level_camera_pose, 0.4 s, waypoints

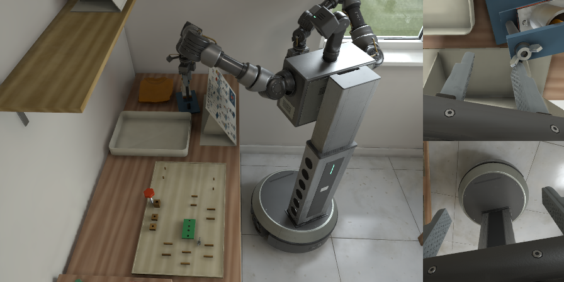R 449 1068 1551, 0 100 0, 93 0 38, 110. L -145 1029 1393, 0 100 0, 28 0 96, 46. Base. Camera 2063, -2 73 68, 100 2 0
R612767638500600500593500538110 L464757598500600500528500596046 B500500500

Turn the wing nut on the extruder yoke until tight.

L458757596500600500496500600046
